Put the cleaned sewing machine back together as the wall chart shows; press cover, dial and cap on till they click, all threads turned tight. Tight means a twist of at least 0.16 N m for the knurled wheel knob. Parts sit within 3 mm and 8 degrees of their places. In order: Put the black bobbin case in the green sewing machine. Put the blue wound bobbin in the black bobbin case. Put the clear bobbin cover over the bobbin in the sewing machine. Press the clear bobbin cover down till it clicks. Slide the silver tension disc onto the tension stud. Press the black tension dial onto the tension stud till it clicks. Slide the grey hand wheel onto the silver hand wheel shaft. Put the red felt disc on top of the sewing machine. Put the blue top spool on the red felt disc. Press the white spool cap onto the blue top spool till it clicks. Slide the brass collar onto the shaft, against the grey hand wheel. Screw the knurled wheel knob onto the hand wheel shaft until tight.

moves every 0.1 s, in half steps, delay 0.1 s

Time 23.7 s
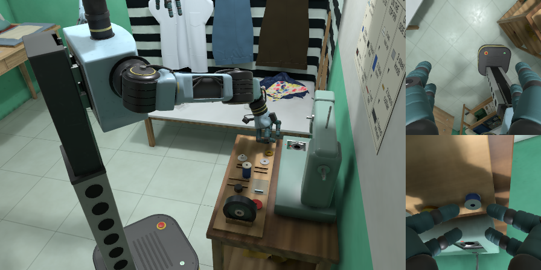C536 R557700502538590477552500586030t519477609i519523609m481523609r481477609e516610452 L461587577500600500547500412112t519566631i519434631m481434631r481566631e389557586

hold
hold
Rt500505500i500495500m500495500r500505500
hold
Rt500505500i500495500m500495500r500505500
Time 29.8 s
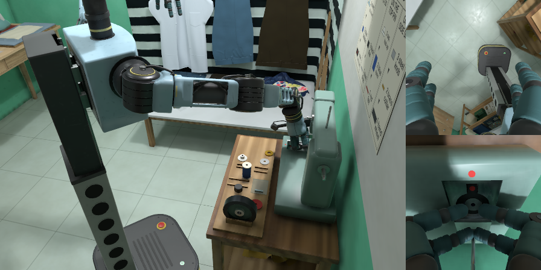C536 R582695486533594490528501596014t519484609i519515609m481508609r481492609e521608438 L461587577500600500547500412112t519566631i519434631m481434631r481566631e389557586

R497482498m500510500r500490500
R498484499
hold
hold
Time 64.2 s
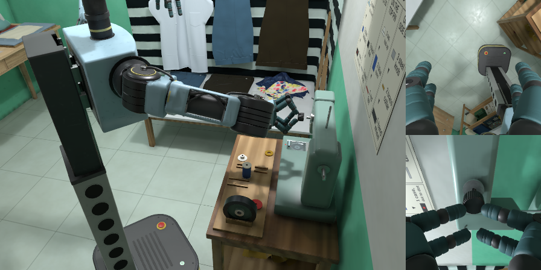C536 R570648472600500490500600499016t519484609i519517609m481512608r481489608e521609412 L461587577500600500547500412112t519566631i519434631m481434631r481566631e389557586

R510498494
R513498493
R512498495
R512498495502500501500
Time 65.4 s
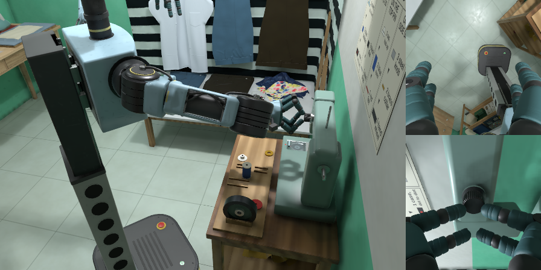C536 R575648471600500490500600500016t519484609i519517609m481511607r481489607e521608411 L461587577500600500547500412112t519566631i519434631m481434631r481566631e389557586

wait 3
R505498496t500504498i500493497m500498499r500502499
R507498495t500508496i500489493m500494496r500506496
R513498493500498500500t500511493i500484488m500489492r500511492
R516500493t500512492i500482487m500490492r500510492
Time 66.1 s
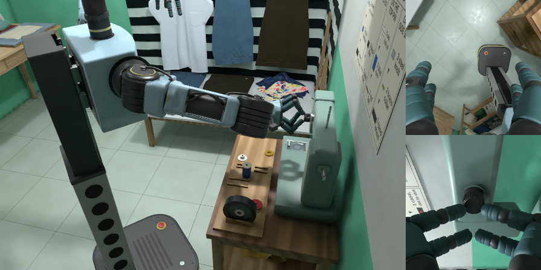C536 R575648471600501490499600500016t519484609i519517609m481509606r481491606e521608411 L461587577500600500547500412112t519566631i519434631m481434631r481566631e389557586

R519500490500496500500m500492494r500508494
R524500490t500512492m500493495r500507495
hold
hold
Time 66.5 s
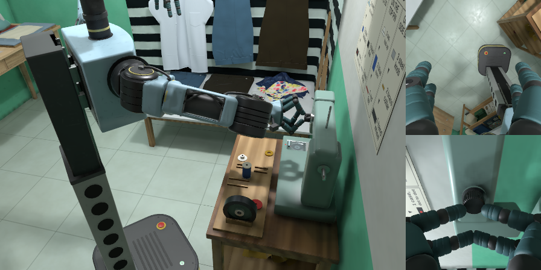C536 R575648471600501491499600500016t519485608i519517608m481505604r481495604e521608410 L460587578500600500548500412112t519566631i519434631m481434631r481566631e389557586

hold
R509502496t500509494i500485491m500495496r500505496
R498502499t500503499i500495498m500498499r500502499
R497502498t500499500i500501500m500501500r500499500
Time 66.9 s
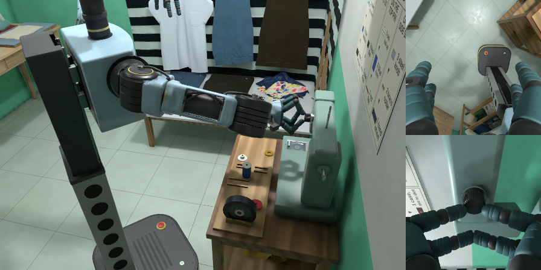C536 R575648471600501491499600500016t519485608i519517608m481505604r481495604e521608410 L460587578500600500548500412112t519566631i519434631m481434631r481566631e389557586

R497500498t500497500i500504500m500503500r500497500
Rt500495500i500506500m500505500r500495500
R496498500503498499500t500485506i500515508m500518506r500482506
R482498504510500503500t500475518i500526523m500531523r500469523
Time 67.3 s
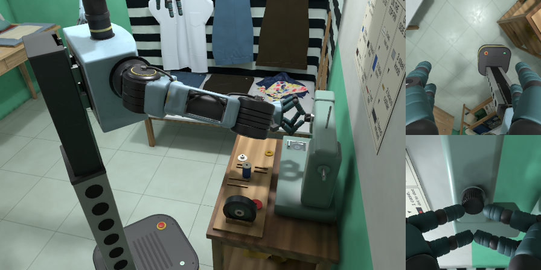C536 R575648471600501492499600500022t519482608i519520608m481509604r481492604e521608410 L461587577500600500547500412112t519566631i519434631m481434631r481566631e389557586

R466498508521502507500t500467521i500534521m500541525r500459525
R457498510540506515500t500469515i500535513m500538518r500462518
R456498509555508520500t500480506i500521504
R458498506567512524500t500490501m500516501r500484501
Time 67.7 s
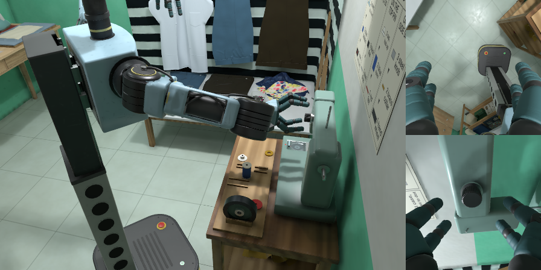C536 R571648472599506491495599511092t519446630i519554631m481548630r481452630e520609409 L461587577500600500547500412112t519566631i519434631m481434631r481566631e389557586

R460498502572514527500
R464502496572518527500r500495500e493508480
R466506488572520527500e491504475
R471510479570526526500
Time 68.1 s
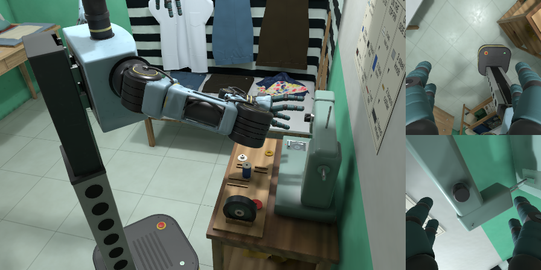C536 R564648473596525490483584551112t518436631i519564631m481563631r481437631e519611406 L461587577500600500547500412112t519566631i519434631m481434631r481566631e389557586

R473512471569530525500
R474514465568532527500
R476516461566534526500
R474518460565536527500
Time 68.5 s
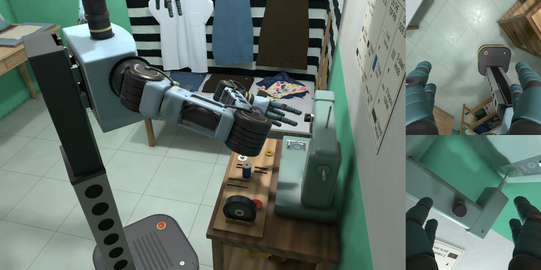C536 R559651469589544489484552584112t518436631i519564631m481564631r481436631e517612400 L461587577500600500547500412112t519566631i519434631m481434631r481566631e389557586

R474518460563540526500
R472518459560542527500
R473520457559546526500
R472520457556548527500
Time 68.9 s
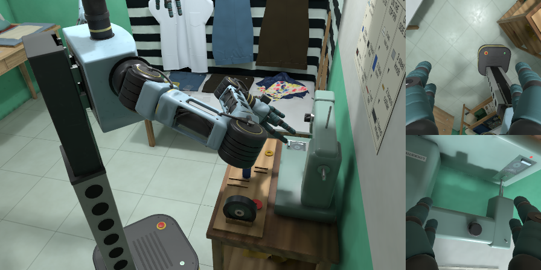C536 R554654462578562491500514599112t518436631i519564631m481564631r481436631e512613391 L461587577500600500547500412112t519566631i519434631m481434631r481566631e389557586

R472520457553552528500
R471520454551554528500
R469522453548556529500
R468524450546558528500
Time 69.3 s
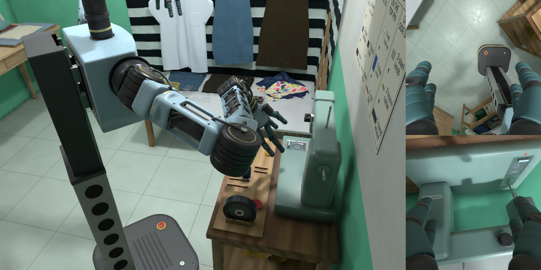C536 R549659455564577492531484594112t518436631i519564631m481564631r481436631e508610383 L461587577500600500547500412112t519566631i519434631m481434631r481566631e389557586

R467524449542560528500
R466524446539562529500
R465524444536564530500
R463522440533566530500
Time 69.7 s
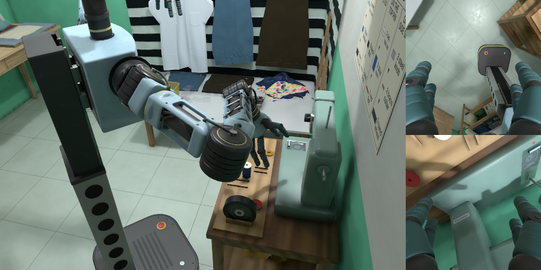C536 R543663446547588494565470570112t518436631i519564631m481564631r481436631e502605375 L461587577500600500547500412112t519566631i519434631m481434631r481566631e389557586

R460518436529566530500
R454512431525568533500
R447510422521568532500
R442506412518570533500e433432460
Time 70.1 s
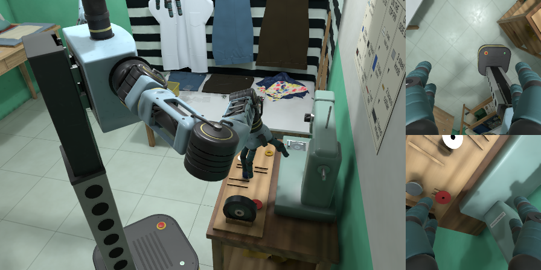C536 R534667434526597497593476527112t518436631i519564631m481564631r481436631e492593366 L461587577500600500547500412112t519566631i519434631m481434631r481566631e389557586

R434506401515568531500
R429506394511562529500
R426506392507552525500
R434506405504536518500
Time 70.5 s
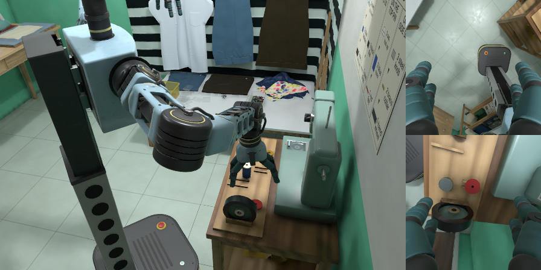C536 R524668419509600499599491491112t518436631i519564631m481564631r481436631e481583361 L461587577500600500547500412112t519566631i519434631m481434631r481566631e389557586

R446504424500524512500
R466502454
hold
hold
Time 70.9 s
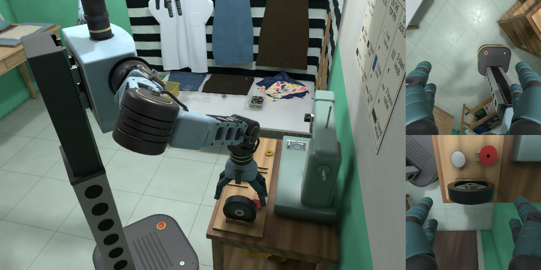C536 R515669405501600500596499473112t518436631i519564631m481564631r481436631e469573360 L461587577500600500547500412112t519566631i519434631m481434631r481566631e389557586

hold
hold
R496520500
R496538500
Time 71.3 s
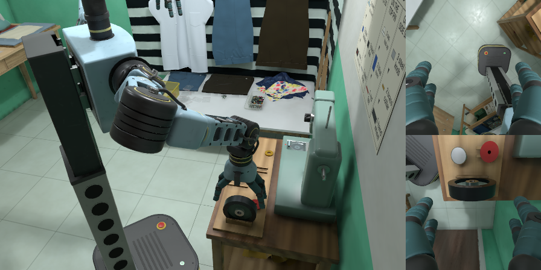C536 R514669405500600500596500472112t518436631i519564631m481564631r481436631e469573360 L461587577500600500547500412112t519566631i519434631m481434631r481566631e389557586

R496556500502500501500
R497560501
R497558501
R497552501
